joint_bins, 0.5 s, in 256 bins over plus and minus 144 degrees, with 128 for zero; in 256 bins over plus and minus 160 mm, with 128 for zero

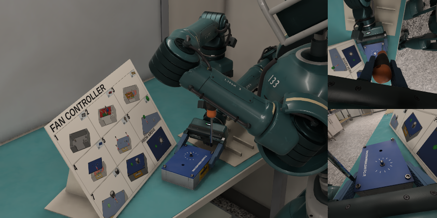R joints 34 59 -70 128 -101 20 -31, 334 -34 879, 22 89 -39, 97 -24 0, 100. L joints 122 8 -92 108 -58 82 -31, 289 -51 1076, -1 -1 -100, -79 62 0, 33. Torso joints 374. Base. Camera 42 1240 1783, 25 -83 -49, -96 -28 -2

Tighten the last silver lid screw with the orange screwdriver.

128 128 128 128 128 128 128 209 135 132 118 128 132 123 170 0 129 128 128 128
